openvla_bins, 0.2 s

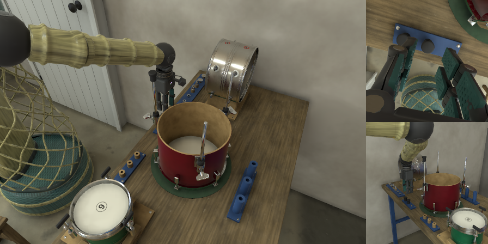R -74 -76 1038, -2 71 70, -46 62 -64, 38. Base. Camera 1556, 2 -71 -70

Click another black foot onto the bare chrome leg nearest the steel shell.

126 138 137 128 128 128 87 128 128 128
